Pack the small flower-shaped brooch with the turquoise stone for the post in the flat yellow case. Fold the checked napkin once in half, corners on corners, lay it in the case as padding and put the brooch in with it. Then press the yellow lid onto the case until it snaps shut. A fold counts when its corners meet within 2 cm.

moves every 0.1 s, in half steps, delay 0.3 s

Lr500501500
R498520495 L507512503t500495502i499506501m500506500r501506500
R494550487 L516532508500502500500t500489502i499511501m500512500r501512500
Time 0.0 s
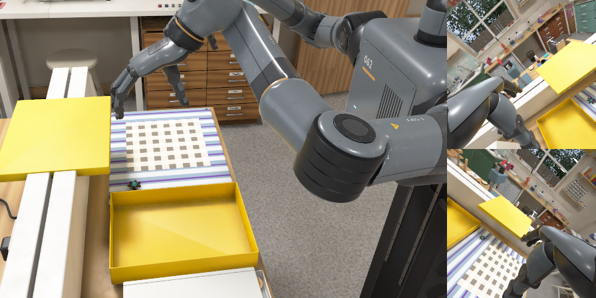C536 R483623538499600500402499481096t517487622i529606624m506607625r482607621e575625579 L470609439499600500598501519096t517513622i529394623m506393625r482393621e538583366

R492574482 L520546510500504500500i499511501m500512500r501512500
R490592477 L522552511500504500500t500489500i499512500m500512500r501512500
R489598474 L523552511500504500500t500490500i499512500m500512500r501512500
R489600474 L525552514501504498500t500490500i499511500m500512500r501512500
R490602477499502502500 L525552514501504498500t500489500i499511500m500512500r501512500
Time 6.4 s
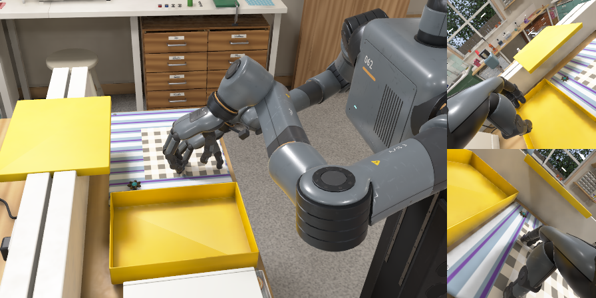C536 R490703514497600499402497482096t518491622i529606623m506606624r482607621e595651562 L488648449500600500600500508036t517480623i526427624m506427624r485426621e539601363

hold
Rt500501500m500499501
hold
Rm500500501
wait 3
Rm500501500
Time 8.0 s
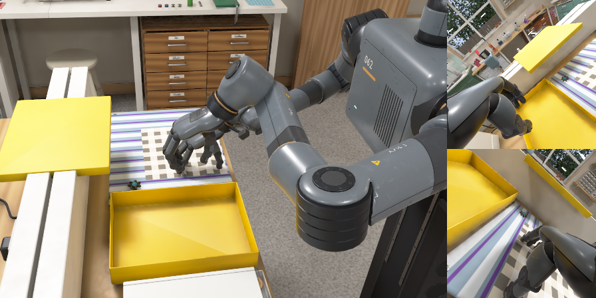C536 R491703514497600499402497482096t518491622i529606623m506608625r482607621e594651562 L488648449500600500600500508036t517480623i526427624m506427624r485426621e539601363

Rm500501501
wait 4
Rm500499500
hold
hold
hold
R501506496
R504504484
R507504471m500498500
R508504464
R508504462
R507504466m500499501
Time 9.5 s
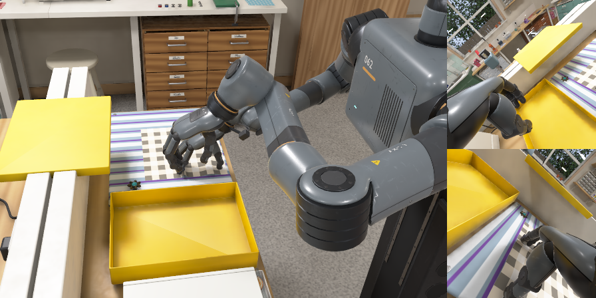C536 R491703510497600499402497482096t517491622i529606623m506608624r482607621e594653561 L488648449500600500600500508036t517480623i526427624m506427624r485426621e539601363

R507504472
R504504484
hold
hold
hold
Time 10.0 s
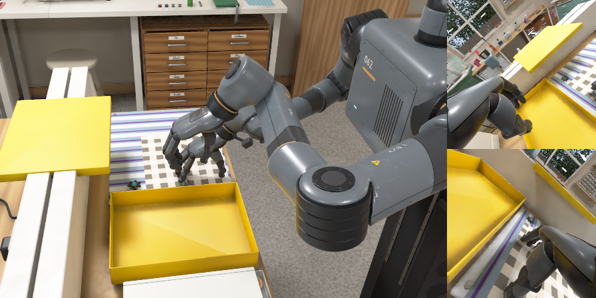C536 R493703503497600499402497482096t517491622i529606623m506607625r482607621e593656557 L488648449500600500600500508036t517480623i526427624m506427624r485426621e539601363

hold
hold
hold
hold
hold
hold
hold
hold
hold
hold
hold
Rm500498500
hold
hold
hold
hold
hold
hold
hold
hold
hold
Rm500499501
hold
hold
hold
Rm500499500
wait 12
R490478503t500506503i500499500m500498500r500498500
R478450506t499515503i499493501m500492500r501493500
R471434519t499517501i499489501m500488500r501488500
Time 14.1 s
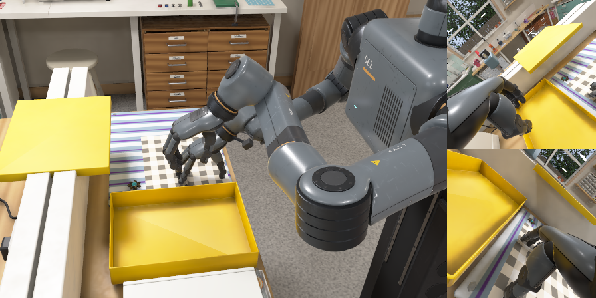C536 R493703503497600499402497482096t518491622i529606623m506607625r482607621e593656557 L488648449500600500600500508036t517480623i526427624m506427624r485426621e539601363

R470436538500498500500t499510500i499486501m500488500r501488500 L500502504
R473452558500496500500t500506499i499488500m500488500r501488500 L498516527
R476470572501496498500t500508500i499488500m500488500r501488500 L495534552e476514544
R477484581501496498500t500512500i499489500m500488500r501488500 L493544566e473518558
R479488582499496497500t500510500i499488500m500488500r501488500 L494544571500498500500e473518563
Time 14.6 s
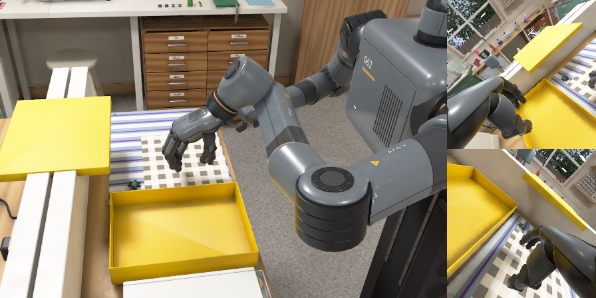C536 R486690509497600499402497481069t517508624i528592625m506594625r483594621e587651563 L487649450500600500600500508036t517480623i526427624m506427624r485426621e538602365

R479488582501496498500t500498499i500497500m500496500r501494500 L494546571
R479488580500494500500t501513497i499491499m500495499r501494500 L494546571
R477488581500494500500t500499500i500497500m500498500r500498500 L494544571
R477490579501496498500t500502500i500496500m500495500r500496500 L494546571
R479490569501496498500t500504500i500496500m500498500 L494548571502498501500e495520573
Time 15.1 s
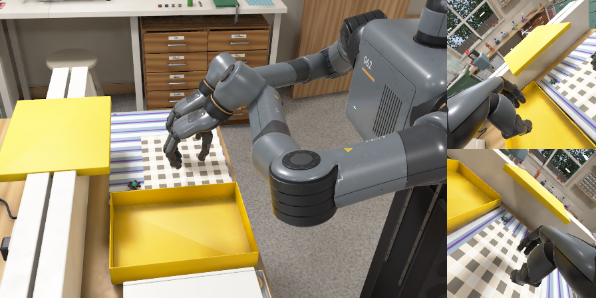C536 R480685531499600499403499477045t517517624i526578625m506579625r485578621e588641571 L485661468501600499600499509036t517480623i526427624m506427624r485426621e531608384

R481492555t502522495i499487498m500494499 L494548571
R488494530t500502500i500498500m500499500 L494546571
Rt499493501i500504500 L495544569
Rm500501501 L495538562
L496534550e509502559
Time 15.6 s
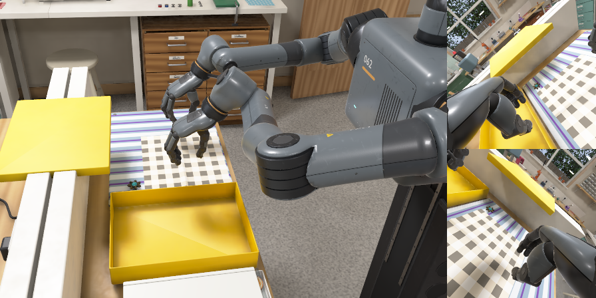C536 R475683549500600499404500473020t518533621i525566624m506572624r485574621e586635575 L483674488501600499600499510036t517480623i526427624m506427624r485426621e530614405

L497520529e504492534
L499504508501498503500
hold
hold
hold
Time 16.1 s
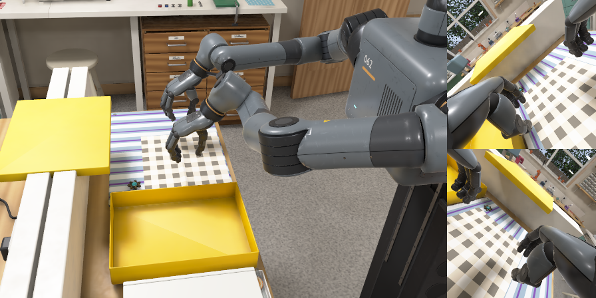C536 R475683549500600499404500473035t516521623i526573624m506573625r485573621e586635575 L482682501500600500599500511036t517480623i526427624m506427624r485426621e532616417

hold
R502528501 L497528501e502498505
R502554501 L497554501e508512514
R501566498 L497564501e512522513
R501568498 L497566501
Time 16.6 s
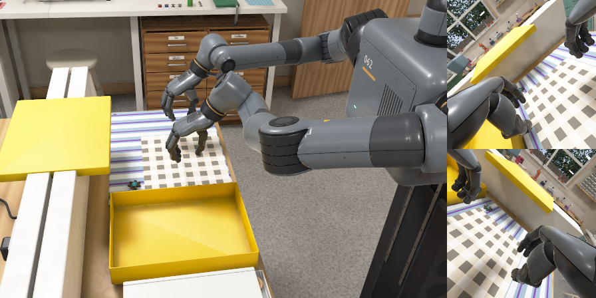C536 R475683549500600499404500473035t516521623i526573624m506573625r485573621e586636574 L482683501500600500599500511036t517480623i526427624m506427624r485426621e532616418

R501562498 L499560502
R503550499 L499548502
R503528499 L500528500
hold
hold
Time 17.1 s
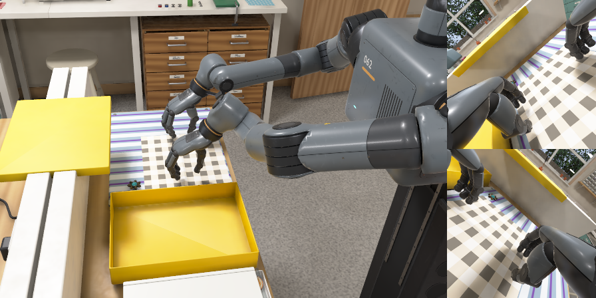C536 R475701549500600499404500473035t516521623i526573624m506573625r485573621e586642570 L482700501500600499599500511036t517480623i526427624m506427624r485426621e536623423

hold
R500504500
Rm500501500 L500504500
R502506501 L500506500
L500508500
R500508500t501499500 L498508499
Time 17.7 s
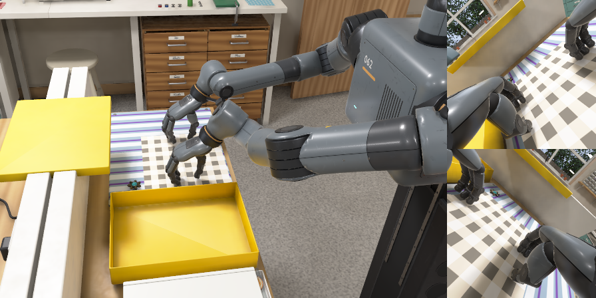C536 R475703549500600500404499473035t516521623i526573624m506572624r485573621e586643570 L482702501500600500599500511036t517480623i526427624m506427624r485426621e537624423

Ri500500501 L498508499
Rt501499501i500501501 L500508500m500499500
Rm500501501 Lt500499500
hold
Lm500499501
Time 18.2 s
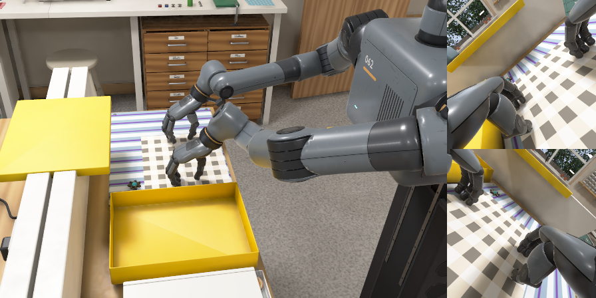C536 R475703549499600499404499473036t517520624i526572625m506573624r485573621e585643570 L482703501499600500599501511036t517480623i526428624m506427624r485426621e537624423

Li500499501
Rt500503500i500497500m500497500r500497500 Lt500498501i500501501m500502501r500503500
Rt500506500i499494500m500494500r500495500 Lt500496500i500504500m500505500r500505500
Rr500495500 Lt500495500i499506500m500505500r500505500
Rt500507500i499494500m500494500r500495500 Lt500494500i499506500m500505500r500505500
Rt500507500i499494500m500494500r500495500 Li499505500m500505500r500505500
Ri499494500m500494500r500494500 Lt500495500i499506500m500505500r500505500
Rt501508499i499493499m500494499r500494500 Lt500494500i499506500m500505500r500505500
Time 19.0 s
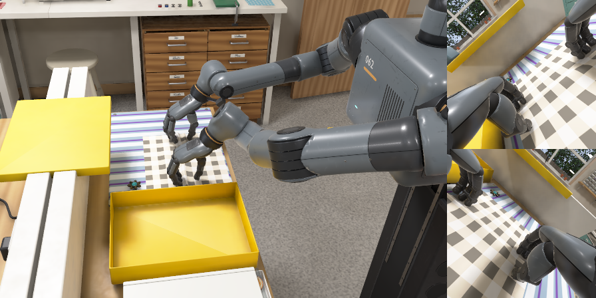C536 R475703549500600500404500473027t516524624i525567625m506567625r486568621e585643570 L482703501499600500599501511028t517477624i525432625m506432625r486432621e537624423

Rt501509499i499493500m500494500r501494500 Li499506500m500505500r500505500
Ri499494500m500495500r501494500 Lt500493500i499507500m500505500r500505500
Rt501507499i499495500m500495500r501494500 L496508499t500492500i499507500m500505500r500505500
Rt500506500i499493500m500494500r501494500 Lt500491499i499507499m500505500r500505500
Rt500505500i499494500m500495500r501494500 Lt500490499i499507499m500505500r500506500
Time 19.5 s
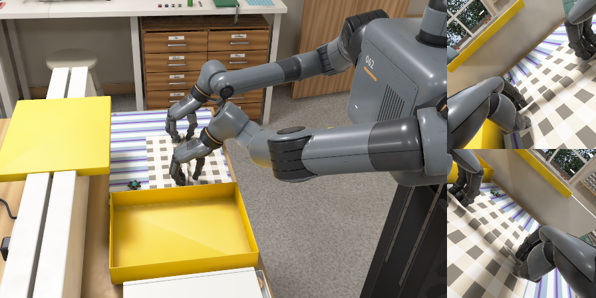C536 R475703549500600500404500473010t516531624i524557625m506558625r486559621e585643570 L482703501500600500599500510016t516473624i525440625m506440625r486440621e537624423

Rt500505500i499493499m500495500r501494500 Lt501490499i499506499m500506500r501506500
R501510503t500506500m500494500r501494499 Lt501492499i500505499m500506499r501506500
Rt500503499i500498499m500497499 Lt501492499i500504499m500506499r501506500
Rt502518493i499488495m500495497 Lt501492499m500504500
Rt505533484i498478490m500491494 Lt501491499
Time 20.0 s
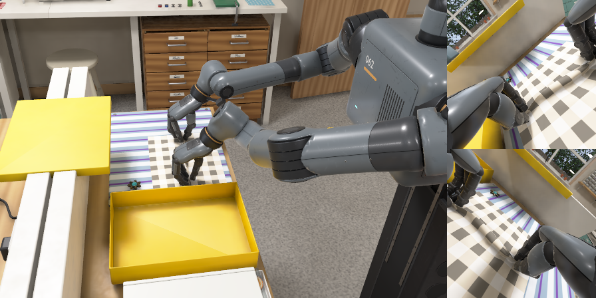C536 R475703549500600499404499473000t517537624i524551625m506550625r487549621e585643570 L482703501500600500599500510000t516465624i524450624m506449625r487448621e537624423

Rt507543475i498472485m500487492 Lt502487496i500505498m500502499
Rm500488493 Lt504471488i499515494m500508496
Lt507457477i498524488m500512493
R497510501 Lt508454473i498527486m500514492
hold
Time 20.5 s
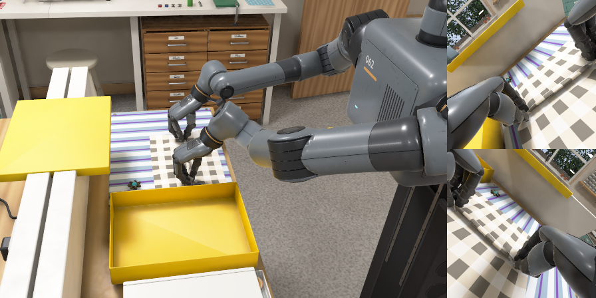C536 R475703549500600499404500473000t516539623i524549625m506549624r487547621e586643570 L482703501500600500599500510000t516463625i524449625m506451625r487453621e537624423

hold
hold
hold
R499510504
hold
hold
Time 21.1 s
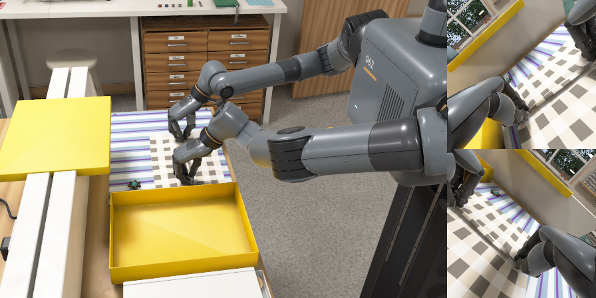C536 R475703549500600499404500473000t516539623i524549625m506549624r487547621e586643570 L482703501500600500599500511000t515462624i524450625m506451625r487453621e537624423

hold
hold
hold
hold
hold
hold
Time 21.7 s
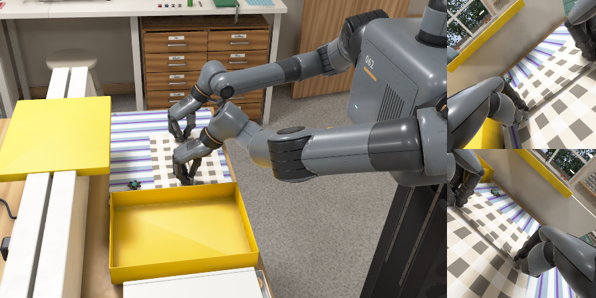C536 R475703549500600499404500473000t516539623i524549625m506549624r487547621e586643570 L482703501500600500599500511000t515461624i524450625m506451625r487453621e537624423

R497510501
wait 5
R498492499 L497490503
R499474497 L496470505
R499458497 L496458505
R502454494 L501456503
R503456493 L503458503
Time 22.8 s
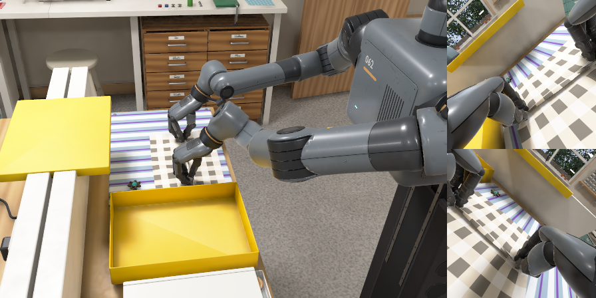C536 R475701548500600499404500473000t516539623i524549625m506549624r487547621e586642571 L482701502500600500599500511000t514461624i524450625m506451625r487453621e536623423

R500464494 L500464504
R499480497 L499480504
L497494501
R500498500
hold
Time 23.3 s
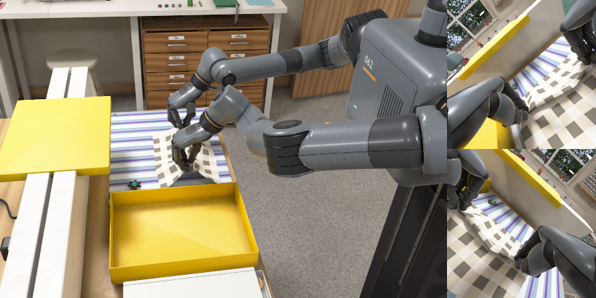C536 R475691547500600499404500473000t516540623i524549625m506549624r487547621e586639573 L481691503500600500599500511000t514461624i524450625m506451625r487453621e534619421

hold
hold
L500500500
hold
R500500500
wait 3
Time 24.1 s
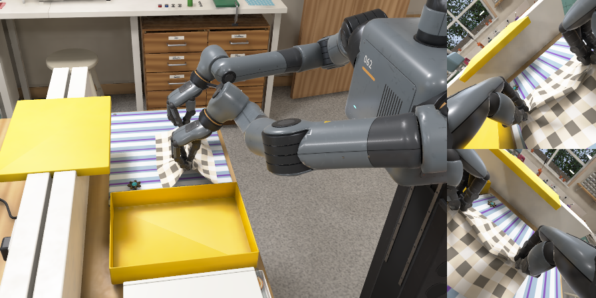C536 R475690547500600499404500473000t516540623i524549625m506549624r487547621e586639573 L481690503500600500599500511000t514461624i524450625m506450625r487453621e534619421

hold
hold
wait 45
R496474500 L496474499e490474498
R489450500 L491450496e483448495
R487438499 L487440495e484450496
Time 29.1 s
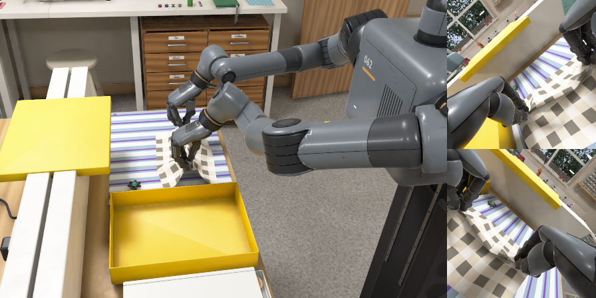C536 R475690547500600499404500473000t516540623i524549625m506549624r487547621e586639573 L481690503500600500599500511000t514461624i524450625m506450625r487453621e534619421

R487436499 L487438495e488448493
R487436499 L489436496e488442497
R491442501 L493442495e491454496
R507480503500502504500 L509482499498500506500
R525524508498502510500 L523524502498500510500
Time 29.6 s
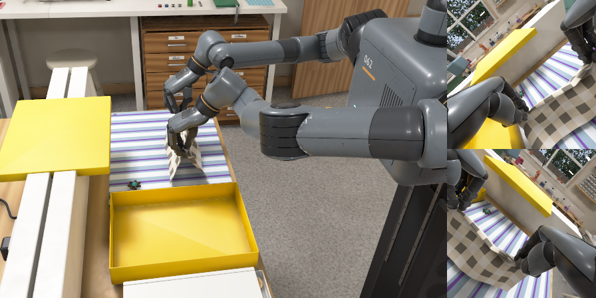C536 R472676547500600499404500473000t516540623i524549625m506549624r487547621e582633576 L478676502499600500599501511000t514461624i524451625m506450625r487453621e531605420

R533544509496500511500 L534544507498500510500
R538548508498500510500 L536546506498500510500
R540548507498500510500 L540546507498500510500e507534509
R542544508496500509500 L541544505500500511500e508536507
R542540508497500507500 L543542506501500509500e511546504
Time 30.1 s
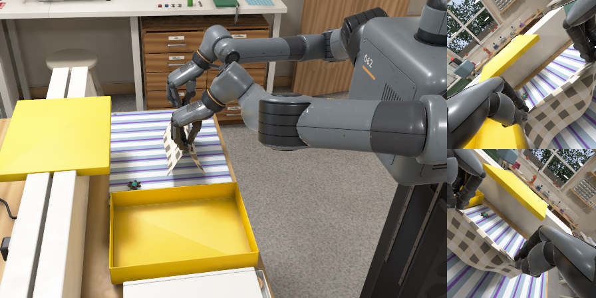C536 R477677549493600498404493474000t515540623i524549624m506550624r487547621e592636574 L483678503493600499599507511000t514461624i524451625m506450625r487453621e531606420

R542540508499500508500 L544540509499500508500e515550506
R544542509497500507500 L542540508498500510500e519556507
R544540509496500509500 L542538508498500510500e524562505
R543538510498500510500 L542538508499500508500e530568505
R544540509497500507500 L542538508499500508500e535566505
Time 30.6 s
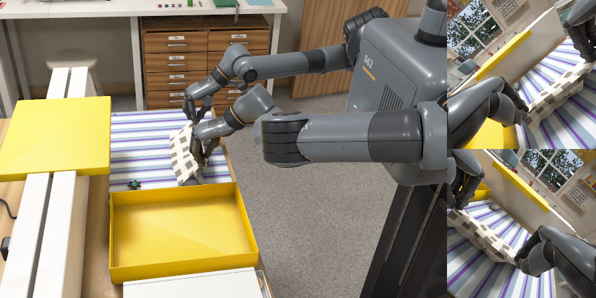C536 R488689550484599496405484474000t515541623i524548624m506550624r487547621e608639569 L494689504484599498598516511000t514461624i524451625m506450625r487453621e535619422

R540538507497500507500 L540536507499500508500e532556506
R534532507498500506500 L534532507499500508500e529544507
R520520504499500504500 L518518503e518526503
R506506502 L507506503501500503500
hold
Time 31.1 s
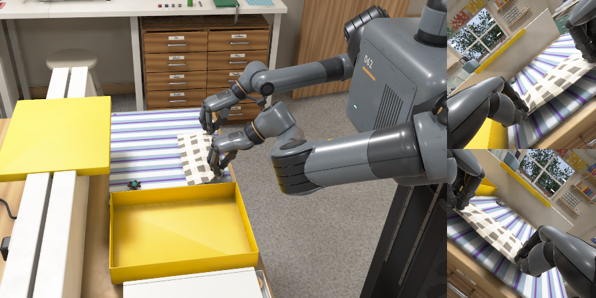C536 R499699553477597494406476475000t514541623i524548624m506550624r487547621e620638564 L505700507476597497596524510000t514461624i524451625m506450625r487453621e543635424

R500500500 L498500499
hold
Rt509539477
R499498497
hold
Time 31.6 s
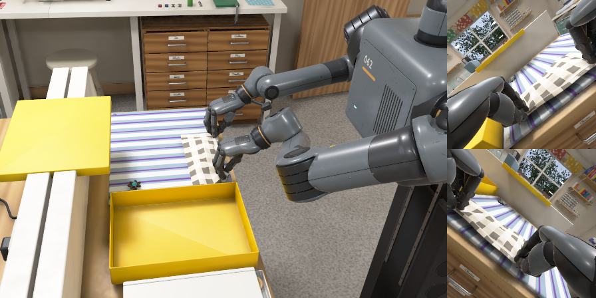C536 R501701553475597493407475475000t514542623i524548624m506551625r487547621e621637564 L507701507474597497596526511000t514461624i524451625m506450625r487453621e544636424

R499500497
hold
hold
hold
hold
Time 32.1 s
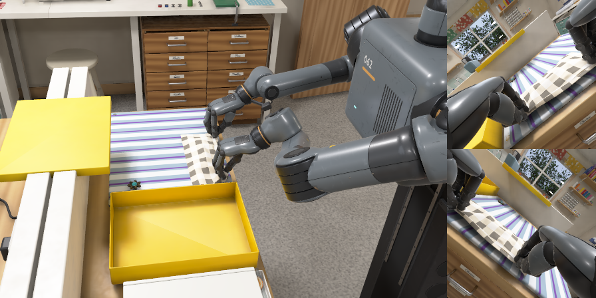C536 R500701553476597493407475475000t514542623i524548624m506551625r487547621e620637564 L507701507474597497596526511000t514461624i524451625m506450625r487453621e544636424

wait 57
Rt507533482i498480489m500489494r500502501 Lt508461479i498521489m500512493r500498500
Rt505515493i500495496m500499497r499508501 Lt505480491i499507496m500501497r499492500
Rt503495500i501511501m500509500r499511500 Lt503502499i501490501m500490500r499487500
Rt502488501i501514501m500512500r499513500 Lt503509500i501488500m500488500r499490500
Rt502486502i501515501m500511501 Lt503512501i501486500m500488500r499491500
Ri501509500m500506500 Lt501509501i501492500m500494500
Rt500497500i500503500m500501500r500502500 Lt500503500i500497500m500499500
